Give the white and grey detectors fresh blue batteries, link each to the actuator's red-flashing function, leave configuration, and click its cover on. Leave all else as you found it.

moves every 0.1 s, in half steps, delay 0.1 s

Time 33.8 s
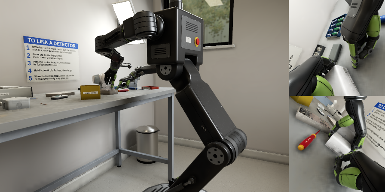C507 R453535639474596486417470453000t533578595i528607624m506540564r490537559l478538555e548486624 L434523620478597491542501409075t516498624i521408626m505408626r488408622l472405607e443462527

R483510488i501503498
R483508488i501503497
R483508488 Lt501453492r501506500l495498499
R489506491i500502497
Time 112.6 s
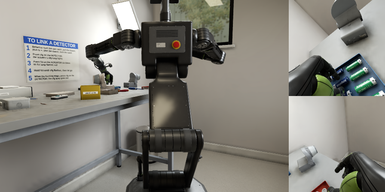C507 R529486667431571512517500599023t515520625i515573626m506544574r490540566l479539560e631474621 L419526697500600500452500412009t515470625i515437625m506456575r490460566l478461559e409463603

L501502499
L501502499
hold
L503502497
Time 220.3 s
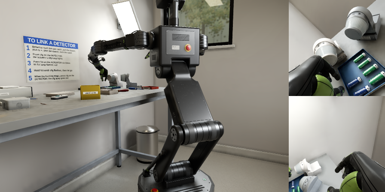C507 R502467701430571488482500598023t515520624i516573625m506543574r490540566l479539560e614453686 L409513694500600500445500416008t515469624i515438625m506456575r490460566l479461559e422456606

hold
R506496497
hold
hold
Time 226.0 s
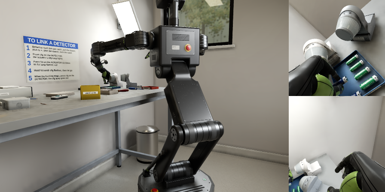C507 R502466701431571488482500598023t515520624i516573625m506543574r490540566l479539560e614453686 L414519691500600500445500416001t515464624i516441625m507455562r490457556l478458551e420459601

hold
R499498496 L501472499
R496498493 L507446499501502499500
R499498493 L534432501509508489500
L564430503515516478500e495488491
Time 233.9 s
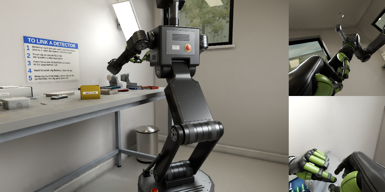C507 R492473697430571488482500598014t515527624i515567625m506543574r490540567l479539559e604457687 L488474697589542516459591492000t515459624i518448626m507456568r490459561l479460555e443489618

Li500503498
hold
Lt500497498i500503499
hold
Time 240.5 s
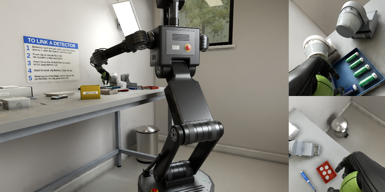C507 R528462688447563444511571569025t515519624i515574625m506543574r490540567l479539559e620445684 L411519690500600500449500414009t515470624i515435626m507456574r490460566l479461560e422471600

hold
hold
hold
hold
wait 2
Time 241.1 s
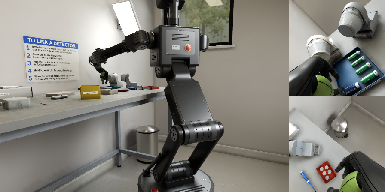C507 R528462688447563444511571569025t515519624i515574625m506543574r490540567l479539559e620445684 L410519689500600500449500414009t515470624i515435626m507456574r490460566l479461560e422471600

L502498496
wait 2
L503496500
L507500496500502500500
L516508488500508500500
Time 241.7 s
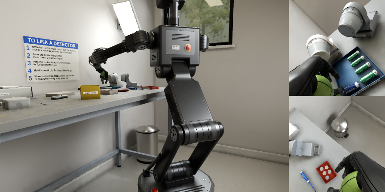C507 R528462688447563444511571569025t515519624i515574625m506543574r490540567l479539559e620445684 L410519689500600500448500414009t515470624i515435626m507456574r490460566l479461560e422471600

L517516483501510501500
L512518489
L506522494500502500500
L501522499
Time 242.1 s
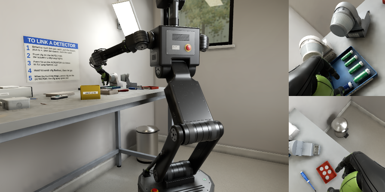C507 R528462688447563444511571569025t515519624i515574625m506543574r490540567l479539559e620445684 L413523687500600500444500417009t515470624i515435626m507456574r490460566l479461560e422473598

L504518504
L511508512
L514500514
L515498516
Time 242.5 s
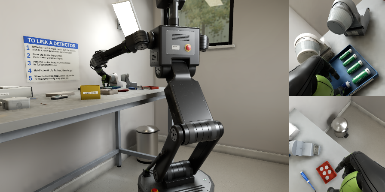C507 R528462688447563444511571569025t515519624i515574625m506543574r490540567l479539559e620445684 L414526689500600500444500417009t515470624i515435626m507456574r490460566l479461560e423474600

L512492513
L507480507
L499472501
L487472495
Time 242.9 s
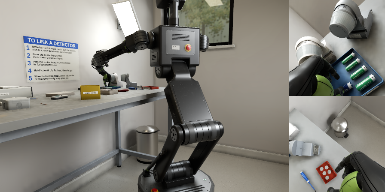C507 R528462688447563444511571569025t515519624i515574625m506543574r490540567l479539559e620445684 L416524691500600500444500417009t515470624i515435626m507456574r490460566l479461560e424474602

L480474494
L482476495
L489480497
L496490498
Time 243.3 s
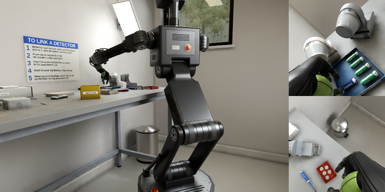C507 R528462688447563444511571569025t515519624i515574625m506543574r490540567l479539559e620445684 L411519690500600500444500417009t515470624i515435626m507456574r490460566l479461560e423471602

hold
hold
hold
L511508492500498500500e496500490
L517520486
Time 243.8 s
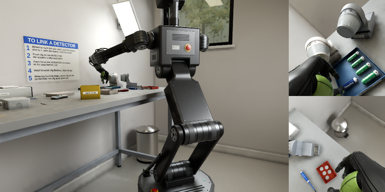C507 R528462688447563444511571569025t515519624i515574625m506543574r490540567l479539559e620445684 L411519691500600500444500417009t515470624i515435626m507456574r490460566l479461560e423471602

L516526485500498500500
L513522490
L506512494500498500500
L503502497
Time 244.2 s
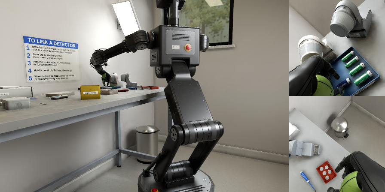C507 R528462688447563444511571569025t515519624i515574625m506543574r490540567l479539559e620445684 L414524688500600500445500416009t515470624i515435626m507456574r490460566l479461560e422473598

hold
hold
L501500499t500501500i500499500
L501504499
L504508499
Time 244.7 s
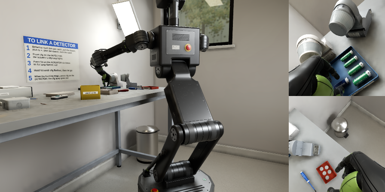C507 R528462688447563444511571569025t515519624i515574625m506543574r490540567l479539559e620445684 L414525688500600500446500416010t515470624i515435626m507456574r490460566l479461560e422473598

L503508497
L501508499
L501506499
L504504499
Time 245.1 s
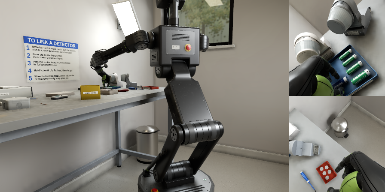C507 R528462688447563444511571569025t515519624i515574625m506543574r490540567l479539559e620445684 L414527688500600500446500416011t515471624i515434626m507456574r490460566l479461560e423474599

L501502499
L501502499
L501502499
L501498499
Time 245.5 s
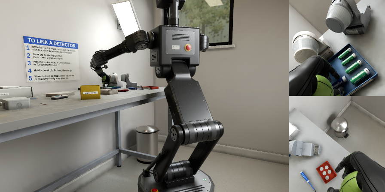C507 R528462688447563444511571569025t515519624i515574625m506543574r490540567l479539559e620445684 L414528688500600500446500416011t515471624i515435626m507456574r490460566l479461560e423475599

hold
hold
Li500501500
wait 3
L503496497
Lt500496500i500505500
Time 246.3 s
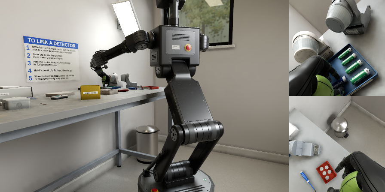C507 R528462688447563444511571569025t515519624i515574625m506543574r490540567l479539559e620445684 L414528688500600500446500416010t515471624i515435626m507456574r490460566l479461560e423475599

hold
L503496500i500505500
Lt500497500i500505500
Lt501497500i501505500
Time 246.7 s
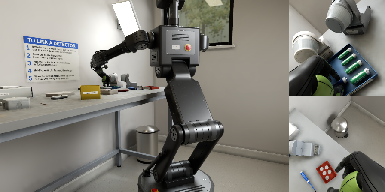C507 R528462688447563444511571569025t515519624i515574625m506543574r490540567l479539559e620445684 L414528688500600500446500416004t515467624i515440626m507456574r490460566l479461560e423475599

Lt501499500i501503499
Lt501492497i502509496m500500499r500499498l500500498
Lt501485495i502515494m500500497r500500497l500500497
Lt501483494i502516494
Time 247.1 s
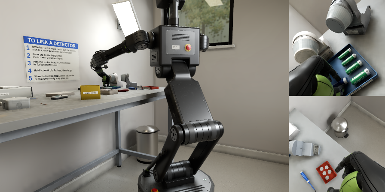C507 R528462688447563444511571569025t515519624i515574625m506543574r490540567l479539559e620445684 L414528688500600500446500416003t515467624i516443625m507456573r491460565l479461559e423475599

L503494497m500500497r500500497l501500497
L503488497t502483494m500500497r500500497
L501476499m500500497l501499498
L501464499m500500497r499500497l500500498
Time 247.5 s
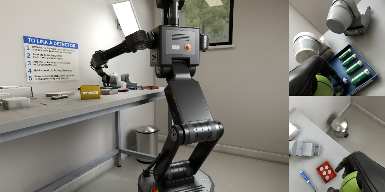C507 R528462688447563444511571569025t515519624i515574625m506543574r490540567l479539559e620445684 L414526688500600500446500416002t515466624i516443625m507456569r491460561l480461555e423474598

L501458499
L501462499m500500497r500499497l500500498
L504476499
L503490497m500500497r500499498l500499498
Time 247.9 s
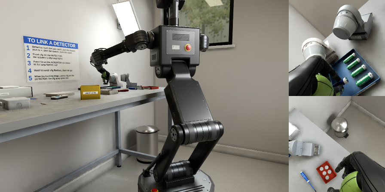C507 R528462688447563444511571569025t515519624i515574625m506543574r490540567l479539559e620445684 L414519688500600500446500416002t515466624i516443625m507456566r491459558l479461553e422471598

hold
L501498499
R499500496501500501500 L504496499501502499500m500499499r499498499l500499499
R479506487510498504500t500505500i500495500m500500499r500500499 L513480493504506493500
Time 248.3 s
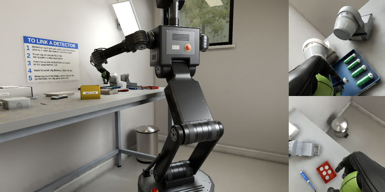C507 R528462688447563444511571570025t515519624i515574625m506543574r490540567l479539559e620445684 L414519688500600500445500416002t515466624i516443625m507455564r490459556l478460551e422471598

R454516478518496507500t500500501i499500500m500501500 L523464484510510485500
R426526466528492512500t500504500i500496500m500500499 L539462471519520474500
R403534457538492516500t500499500i500501500m500500501 L553464460525528462500
R396538453542492518500 L559466457526530458500
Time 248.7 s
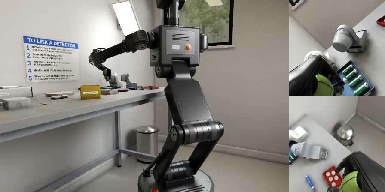C507 R515467683445569452504559581021t515522624i515572625m506543574r490540566l479539559e614446686 L421512684516598510437517424002t515466624i516443625m507455563r490457556l478459551e420472593

R394540452543490519500 L562464460528532457500
R394540452542490521500 L562466460529532455500
R396540453541490519500e404518498 L563468462528532457500e510530487
R396540453541490519500e400520491 L566468462529532458500e511530495
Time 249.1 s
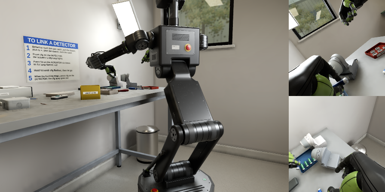C507 R491477674438573471490530595023t515521624i515573625m506543575r490540566l479539559e596450688 L435505675550584522434553447002t515466624i516443625m507455563r490457556l478459551e421479587

R403538457539492518500e401528484 L564466463529532458500
R426530466531494515500e423524483 L564468463528532457500
R451520475522496512500 L563470465526532458500e534556518
R478508488 L556474471523528464500
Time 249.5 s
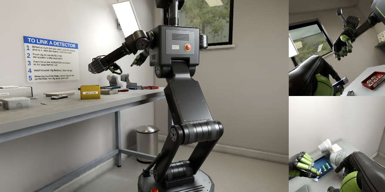C507 R470485666431571486482502598023t515521624i515573625m506543575r490540566l479539559e574455685 L450496666581555521449584481002t515466624i516443625m507455563r490457556l478459551e426490586

L543480478518520472500
L524488488509512486500
hold
L503498497
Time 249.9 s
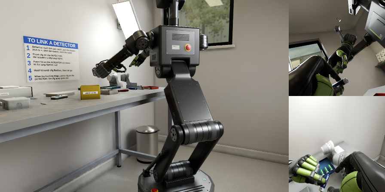C507 R469485666430571487482501598023t515521624i515573625m506543575r490540566l479539559e573456685 L456493663589542516459591493002t515466624i516443625m507455563r490457556l478459551e429494588

hold
R500500497
R489502494
R478506491503502500500
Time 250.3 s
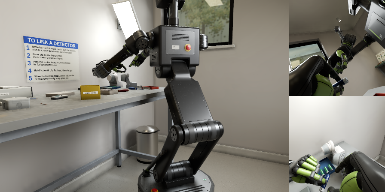C507 R468486665430571487482501598023t515521624i515573625m506543575r490540566l479539559e572456684 L456493663589542516459591493002t515466624i516443625m507455563r490457556l478459551e429494588

R471508487
R469510488
R478512491
R487512495
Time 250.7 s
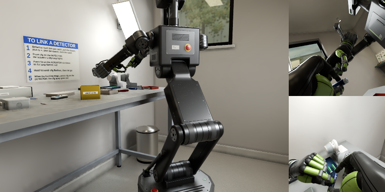C507 R461488663431571488483500599023t515521624i515573625m506543575r490540566l479539559e565458681 L456493663589542516459591493002t515466624i516443625m507455563r490457556l478459551e429494588

hold
R501500499
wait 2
Lt503483494l500499500
hold
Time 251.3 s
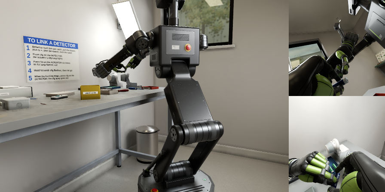C507 R460489663430571488483499599023t515521624i515573625m506543575r490540566l479539559e564459681 L456493663589542516458591493002t515466624i516443625m507455563r490457556l478459551e429494588

R503496497
hold
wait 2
R503500500
R501504499
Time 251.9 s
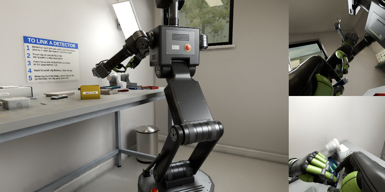C507 R460489663430571488483499599023t515521624i515573625m506543575r490540566l479539559e564459681 L456493663589542516459591493002t515466624i516443625m507455563r490457556l478458551e429494588

R500506500
R500506500e496496498
R500506500e496496498
R504496499e499504499
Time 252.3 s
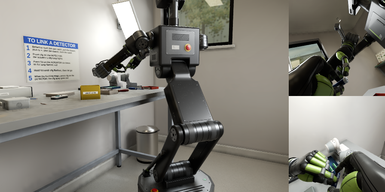C507 R459491663430571488483499599023t515520624i515573625m506543575r490540566l479539559e564459681 L456493663589542516458591493002t515466624i516443625m507455563r490457556l478458551e429494588

hold
hold
R501498499
hold
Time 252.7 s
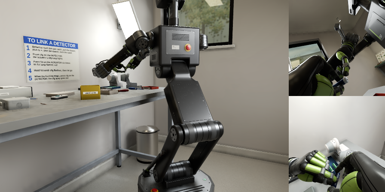C507 R460491663430571488483499599023t515520624i515573625m506543575r490540566l479539559e564460681 L456493663589542516459591493002t515466624i516443625m507455563r490457556l478458551e429494588

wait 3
R504500499t500505500i500495500
hold
Ri500498500
Rt499501500i500497499
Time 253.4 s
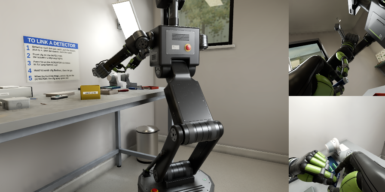C507 R460491663430571488483499599019t516524624i515571626m506543575r490540566l479539559e564460681 L456493663589542516458591493002t516466624i516444625m507455563r490457556l478458551e429494588

Rt500505499i501493498m500500498r500500499l500500499
Rt500508498i501489498m500500497r500500497l500500497
Rm500500497
R503500497m500500497r500500497l501501497
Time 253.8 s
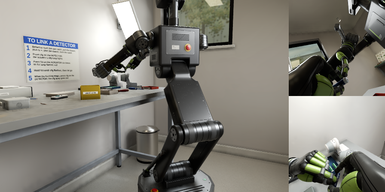C507 R460491663430571488483499599019t516524624i515571626m506543572r490540563l479539557e564460681 L456493663589542516458591493002t516466624i516444625m507455563r490457556l478458551e429494588

Rm500500497r500500497
Rm500500497l501501498
Rm500500497r500500497l500500498
hold
Rm500500497r500501497l500500498
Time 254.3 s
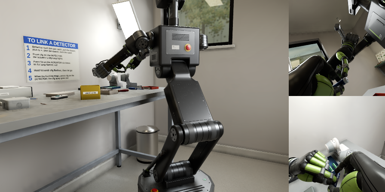C507 R460491663430571488483499599019t516524624i515571626m506543568r490540560l479540554e564460681 L456493663589542516458591493002t516466624i516444625m507455563r490457556l478458551e429494588

Lt501487495i502511496
Rm500500497l500501498 Lt500495499i500504499
Rm500501498r500501498 Lt500501500i500499500
Lt500503500i499497500
R501498499t500507499i501491498m500501499r499501499l500501499 Lt500504500i499495500
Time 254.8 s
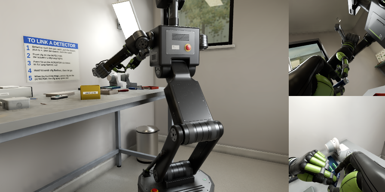C507 R460491663430571488483499599019t516524624i515571626m506544564r490541557l478541551e564460681 L456493663589542516459591493005t516469624i516443625m507455563r490457556l478458551e429494588

Rt500504500i501494499r499501500l500501500 Lt499504500i499492500m500502503r500500503l501502503
Rt500503499i501496499m500500502r500501502l500500502 Lt499504500m500501504r500501504l500501503
Ri500496499r500500503 Lt500501500m499501507r500502507l501502506
Rm500499503l501499502 L500496497t500499500m499500504r500501504l500501504
